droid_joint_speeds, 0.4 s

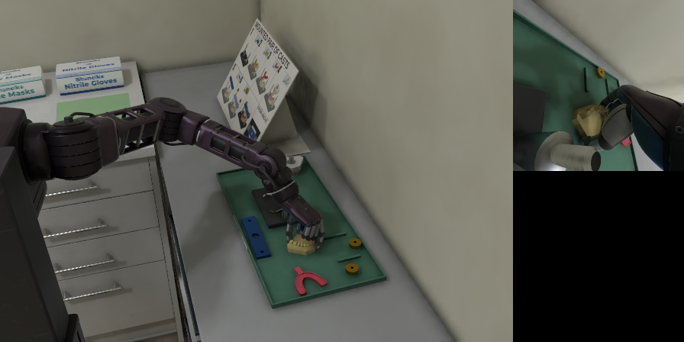R joints 72 23 112 94 -88 -39 1, 142 -606 19, -23 13 -97, -48 -87 0, 35, tips 13 6 104, 12 71 105, 5 37 57, -8 33 51, -18 33 46. Torso joints 708. Base. Camera -825 -430 903, 82 -6 -57, -9 -100 -3

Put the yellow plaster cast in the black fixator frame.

[0.12, -0.01, -0.13, 0.11, -0.03, -0.08, -0.09, 0.74, 0.002, 0.002, 0.000, 0.000, 0.000, 0.000, 0.000, 0.000, -0.008, 0.000, -0.001, -0.005, -0.001, 0.003, -0.006, 0.000, 0.000, 0.000, 0.000]
